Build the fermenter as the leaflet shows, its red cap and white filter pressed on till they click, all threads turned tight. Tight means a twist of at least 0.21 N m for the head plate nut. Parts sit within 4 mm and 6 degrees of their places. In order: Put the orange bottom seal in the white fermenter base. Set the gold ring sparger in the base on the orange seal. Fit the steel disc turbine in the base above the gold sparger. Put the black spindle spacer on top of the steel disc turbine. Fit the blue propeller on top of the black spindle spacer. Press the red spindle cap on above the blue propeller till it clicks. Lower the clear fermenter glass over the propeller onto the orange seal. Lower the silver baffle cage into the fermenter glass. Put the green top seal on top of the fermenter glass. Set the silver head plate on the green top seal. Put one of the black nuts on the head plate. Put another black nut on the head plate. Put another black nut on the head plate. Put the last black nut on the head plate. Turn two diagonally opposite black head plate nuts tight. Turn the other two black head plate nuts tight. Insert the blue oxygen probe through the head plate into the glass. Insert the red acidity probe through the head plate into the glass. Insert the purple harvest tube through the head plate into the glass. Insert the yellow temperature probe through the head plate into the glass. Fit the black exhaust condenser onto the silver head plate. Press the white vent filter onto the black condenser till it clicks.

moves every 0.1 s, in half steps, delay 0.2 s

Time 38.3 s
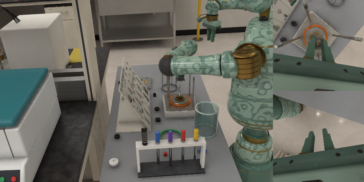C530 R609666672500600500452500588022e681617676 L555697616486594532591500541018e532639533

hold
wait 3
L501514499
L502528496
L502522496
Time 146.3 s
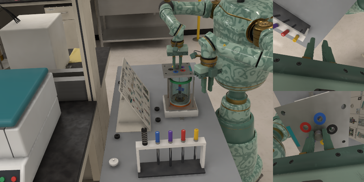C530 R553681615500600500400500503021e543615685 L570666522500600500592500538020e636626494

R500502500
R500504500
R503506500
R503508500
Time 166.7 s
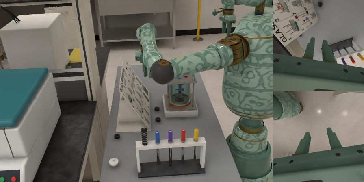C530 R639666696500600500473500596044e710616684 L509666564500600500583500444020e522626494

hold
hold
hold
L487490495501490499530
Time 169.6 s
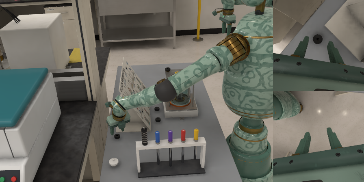C530 R639666696500600500473500596044e710616684 L464737552483594530587500550050e525649498

L496538507
L499532501
L500516500
L501504499
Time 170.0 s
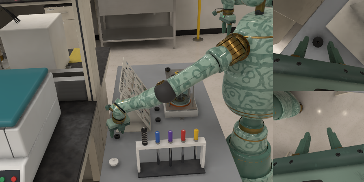C530 R639666696500600500473500596044e710616684 L463745553483594530587500550050e525655504

hold
hold
L500500500499500499460
L500500500499500499460
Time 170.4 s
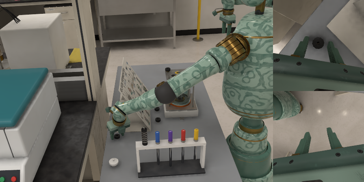C530 R639666696500600500473500596044e710616684 L463746553483594530587500550050e525655504

L500498500500500500471
hold
L500496500
L500476500
L500450500
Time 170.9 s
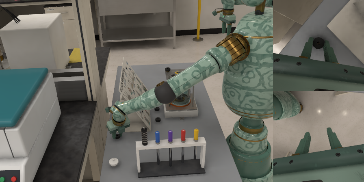C530 R639666696500600500473500596044e710616684 L463745553483594529587500550029e525655504

L501422499
L500398500
L500384500
L501378501
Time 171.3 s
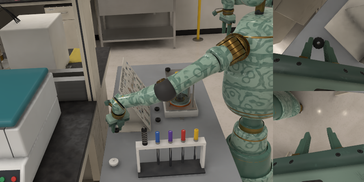C530 R639666696500600500473500596044e710616684 L463730553483594529587500550029e524646497

L501380501
L499378501
L501378501
L507380504
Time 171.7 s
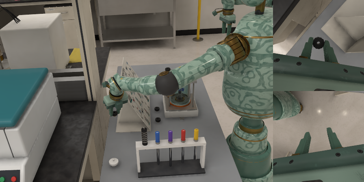C530 R639666696500600500473500596044e710616684 L463703553483594529587500550029e525635489

L525390518500504500500
L547402535500506500500
L570434552500510500500
L590464564501514499500
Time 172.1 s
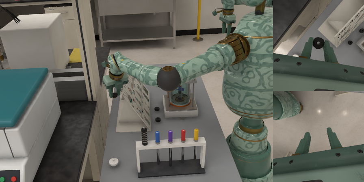C530 R639666696500600500473500596044e710616684 L469679557483594530588500548029e527629486

L598488570501514499500
L601500573501514499500e491502514
L601506573500514497500e485502525
L601504573501514499500
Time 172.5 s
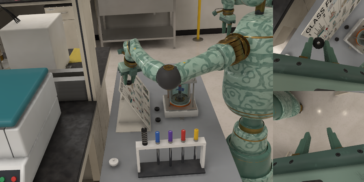C530 R639666696500600500473500596044e710616684 L492675573486594532593501538029e526629487

L602506571501514499500
L602508571501514499500
L600510571501514499500
L598514570501514499500
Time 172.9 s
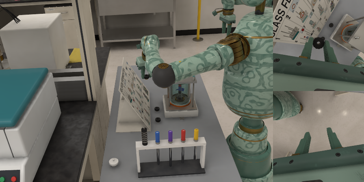C530 R639666696500600500473500596044e710616684 L512676587489594533596501529029e521631497

L594516565500514500500
L584518558500512500500
L561518542501508499500
L542514527501506499500
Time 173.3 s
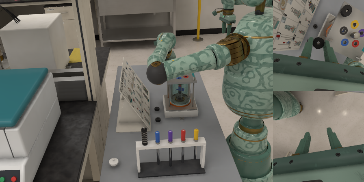C530 R639666696500600500473500596044e710616684 L532680602493594533598501520029e517636513

L521508511
hold
hold
hold
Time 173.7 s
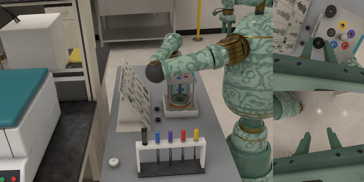C530 R639666696500600500473500596044e710616684 L538682605494594534599500517029e516638519

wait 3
L502504493
L502510487
L502510490
L502506496
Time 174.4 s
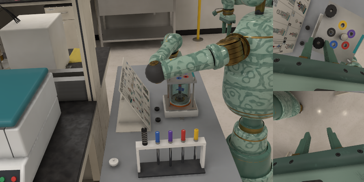C530 R639666696500600500473500596044e710616684 L538683604494594534599500517029e517639517

L501506499
L501508501
L500512500
L500516500
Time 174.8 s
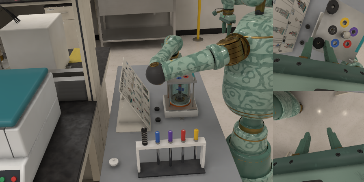C530 R639666696500600500473500596044e710616684 L538685604494594534599500517029e517639517

L501516499
L501514499
L500508500
L501502499
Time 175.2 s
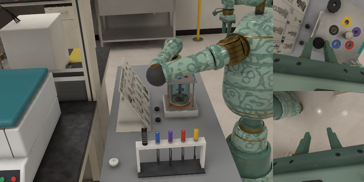C530 R639666696500600500473500596044e710616684 L538689604494594534598500517029e517641516

hold
hold
L501502499499500499515
hold
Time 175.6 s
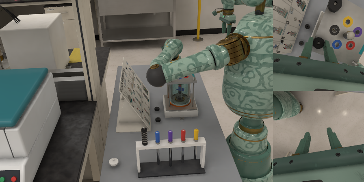C530 R639666696500600500473500596044e710616684 L538689604494594534598500517029e517641516

hold
hold
L500488500500502500500
L497468500500506500500
L489444505497518500500
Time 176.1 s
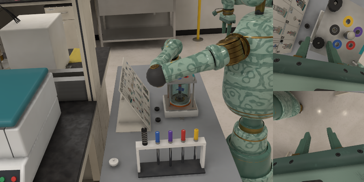C530 R639666696500600500473500596044e710616684 L538689603495594533599500517044e517641516

L477424511494536500500
L468432516492552500500
L463462516490562501500
L460502516489566502500
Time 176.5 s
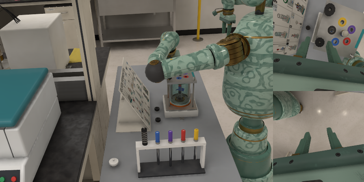C530 R639666696500600500473500596044e710616684 L535676605501595531600500497044e516634519

L458542517489566505500
L461578514490562507500
L467600512493550507500
L474608508494540505500
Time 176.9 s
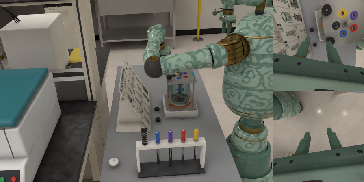C530 R639666696500600500473500596044e710616684 L526679609512597520586499449044e516639527

L480604505497532506500
L484588504498524504500
L490562501500514503500
L494536500500506503500
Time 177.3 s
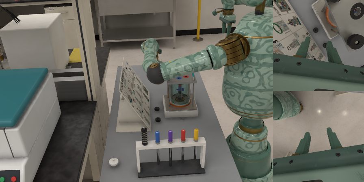C530 R639666696500600500473500596044e710616684 L520702611514598512568499426044e519650532

L499514499
L501504499
hold
hold
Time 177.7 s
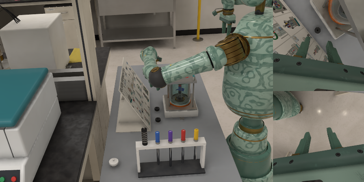C530 R639666696500600500473500596044e710616684 L519709611514598511564500423044e520652533

L504520504501500501506
L510544507
L510566507
L508584506
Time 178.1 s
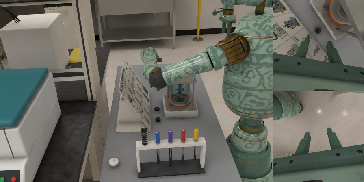C530 R639666696500600500473500596044e710616684 L520712612513598511564500423050e521655534

L506592503
L501590499
L500582497
L501574499
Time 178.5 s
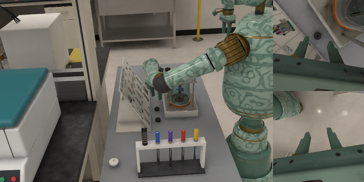C530 R639666696500600500473500596044e710616684 L521731613514598511564500423050e526664537

L500554500
L500534500
L501516499
hold
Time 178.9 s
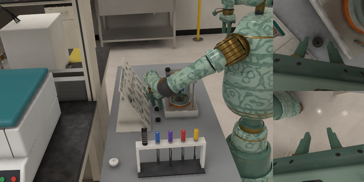C530 R639666696500600500473500596044e710616684 L521746613513598511564500423050e530670539

L499500499
hold
L500498500500500500460
L500498500500500500460
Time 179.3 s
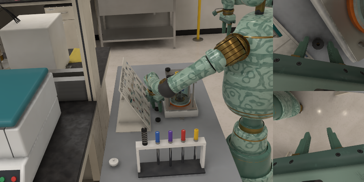C530 R639666696500600500473500596044e710616684 L521747613513598512564501423050e531670539

L500498500500500500471
hold
L501496499
L501476499
L500450500
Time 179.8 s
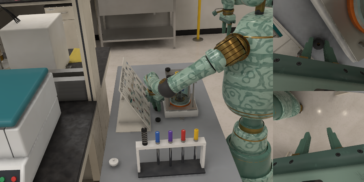C530 R639666696500600500473500596044e710616684 L521747613513598512564500423028e531670539

L500420500
L500398500
L500382500
L501376501
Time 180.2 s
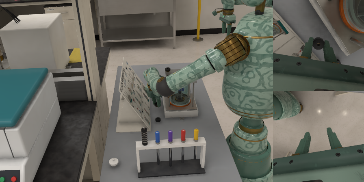C530 R639666696500600500473500596044e710616684 L521730613513598512564501423028e526663536

L504378502
L508378503
L517376506
L529380511
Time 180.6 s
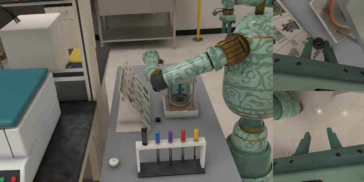C530 R639666696500600500473500596044e710616684 L522707613513598512564501423028e520651534

L550392519
L571408526
L591434535
L605460539
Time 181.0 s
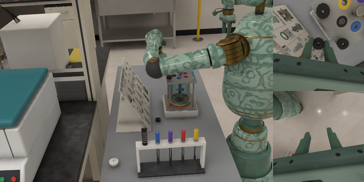C530 R639666696500600500473500596044e710616684 L530682616513599512564501423028e517638539

L615480540
L615498540501500499500
L605520539
L590534531
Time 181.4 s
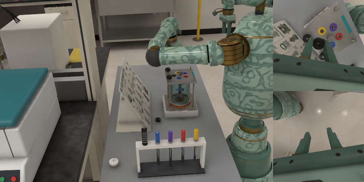C530 R639666696500600500473500596044e710616684 L554674625512599511564500423028e520633555

L566536523
L539530513
L518516505
hold
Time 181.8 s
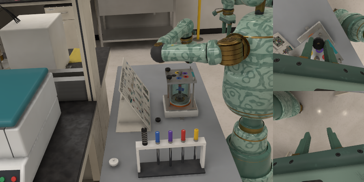C530 R639666696500600500473500596044e710616684 L571681631513599511564500423028e525637565

hold
hold
hold
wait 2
L500506497
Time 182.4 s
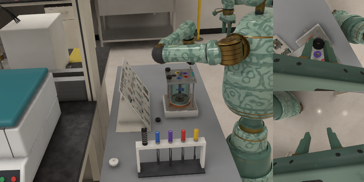C530 R639666696500600500473500596044e710616684 L572683632513598511564500423028e525638565

L499512496
L500510497
L500506497
L501508499
L500510500
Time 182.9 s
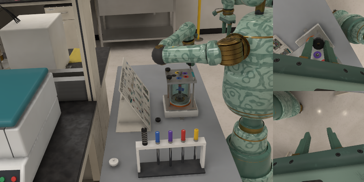C530 R639666696500600500473500596044e710616684 L572685631513598511564500423028e525639564

L500512500
L501514499
L501516499
L499514499e503520497
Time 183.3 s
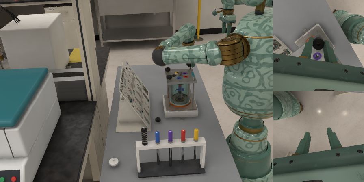C530 R639666696500600500473500596044e710616684 L572688631513599511564500423028e526641564

L499508499e503516497
Le500506497
hold
hold
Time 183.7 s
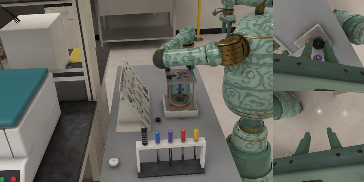C530 R639666696500600500473500596044e710616684 L572690631513598511564500423027e526644563

L501502499500500500517
hold
hold
hold
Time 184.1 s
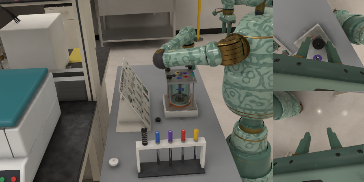C530 R639666696500600500473500596044e710616684 L572690631513598511564500423044e526644563

L499488499
L495470494
L481452482499502501500
L460442463497504503500
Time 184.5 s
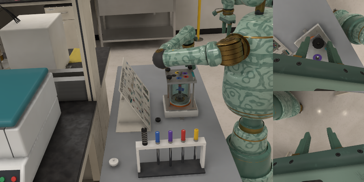C530 R639666696500600500473500596044e710616684 L572687631513598511564500423044e526642563

L441444446496506504500
L427454431494506505500
L419472422494508505500
L418496421493508507500
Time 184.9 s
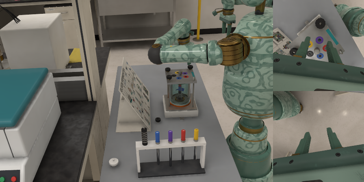C530 R639666696500600500473500596044e710616684 L559675620510599509561500421044e519632552

L415512421494508508500
L415524421494510508500e492518409
L419538422493508507500
L426554430494508505500
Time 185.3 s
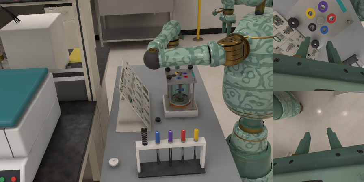C530 R639666696500600500473500596044e710616684 L541677602506600505555501417044e515633531

L434570438496506507500
L445584447496506507500
L459594459
L470606471497502503500
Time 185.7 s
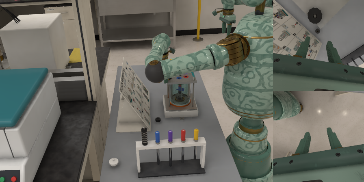C530 R639666696500600500473500596044e710616684 L526692589502600501551500414044e517640516

L481612482498502504500
L490614490
L497608494
L501602499
